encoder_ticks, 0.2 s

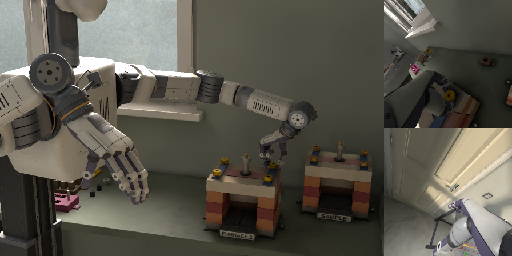R joints 99 89 -65 125 -92 88 -145, 420 -381 491, 0 0 -100, 100 0 0, 96, tips 15 -12 123, 21 106 124, 4 106 125, -13 107 122, -28 104 102. L joints 67 65 -76 68 73 -115 162, 443 578 206, 0 0 -100, 95 -32 0, 29, tips 15 -25 125, 24 -69 125, 7 -69 125, -10 -40 66, -22 -39 59. Torso joints 819. Base. Camera 929 -1181 896, -39 87 -30, 91 41 0
3176,3063,1310,3466,1004,3050,403,96,15,-12,123,21,106,124,4,106,125,-13,107,122,-28,104,102,2810,2783,1180,2817,2878,738,3892,29,15,-25,125,24,-69,125,7,-69,125,-10,-40,66,-22,-39,59,819,0,0,2048

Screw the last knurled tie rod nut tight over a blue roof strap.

3177,3063,1310,3466,1004,3050,404,96,15,-12,123,21,106,124,4,106,125,-13,107,122,-28,104,102,2809,2785,1179,2821,2877,740,3890,19,15,-31,124,24,-64,125,7,-64,125,-10,-41,66,-21,-39,59,819,0,0,2048
